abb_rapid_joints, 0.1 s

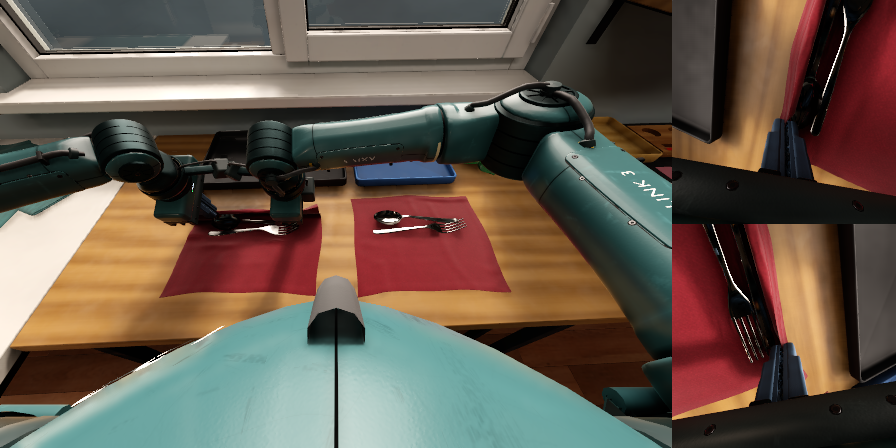R joints 88 1 -97 92 -113 84 2, 451 83 44, 36 0 -93, 93 3 36, 2. L joints 79 66 -86 123 65 -76 -28, 447 262 45, 35 0 -94, -93 -3 -35, 2. Torso joints 310. Base. Head 0 52. Camera 105 0 432, 62 0 -78, 0 -100 0
T_ROB_R: MoveAbsJ [88.4,1.3,-97.0,92.0,-113.3,83.6,1.7], vmax, fine, tool0;
T_ROB_R: g_MoveTo 1.6;
T_ROB_L: MoveAbsJ [78.9,65.6,-86.4,122.6,64.9,-75.8,-28.4], vmax, fine, tool0;
T_ROB_L: g_MoveTo 1.8;
Set_torso [310.3];
Set_base [0.0,0.0,0.0];
Set_head [0.0,51.5];

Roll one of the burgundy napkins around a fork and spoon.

T_ROB_R: MoveAbsJ [88.7,1.3,-98.0,94.8,-115.8,84.0,5.0], vmax, fine, tool0;
T_ROB_R: g_MoveTo 0.0;
T_ROB_L: MoveAbsJ [78.0,67.3,-86.7,125.7,61.4,-74.6,-26.2], vmax, fine, tool0;
T_ROB_L: g_MoveTo 0.0;
Set_base [-0.1,0.0,0.0];
